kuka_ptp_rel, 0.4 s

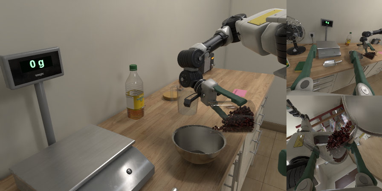R joints 96 101 -94 126 -63 63 -68, 193 -346 1078, -33 90 -28, -16 -34 -93, 111. L joints 81 70 -58 144 -14 -6 -98, 458 94 1235, 40 -91 -12, -92 -40 -1, 124. Torso joints 476. Camera 604 255 1422, -14 -92 -37, -99 16 -4

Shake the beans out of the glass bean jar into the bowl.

R: PTP_REL {A1 -0.75, A2 -2.92, A3 -0.11, A4 -3.30, A5 -0.03, A6 4.36, A7 8.93}
R: GRIP(102.4)
L: PTP_REL {A1 -0.03, A2 0.06, A3 0.02, A4 0.04, A5 0.04, A6 0.02, A7 -0.01}
